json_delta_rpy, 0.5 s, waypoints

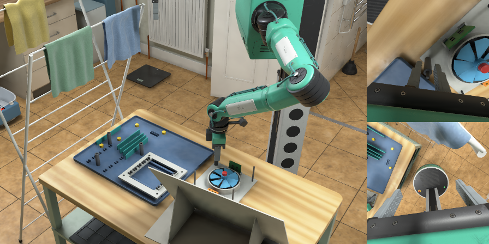R 500 -39 1297, 0 0 -100, 0 -100 0, 110. L 286 443 913, 0 0 -100, 7 100 0, 25. Base. Camera 503 1781 2018, -5 -82 -58, -100 6 1

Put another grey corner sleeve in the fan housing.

{"right": {"position": {"x": 0.1, "y": 0.0, "z": -0.1}, "rotation": {"roll": 0.1, "pitch": -0.1, "yaw": 0.0}}, "left": {"position": {"x": 0.0, "y": 0.1, "z": 18.2}, "rotation": {"roll": 0.1, "pitch": -0.1, "yaw": 0.0}, "grip": 0.22}, "base": {"forward": 0.1, "left": 0.1, "turn_left": 0.0}}
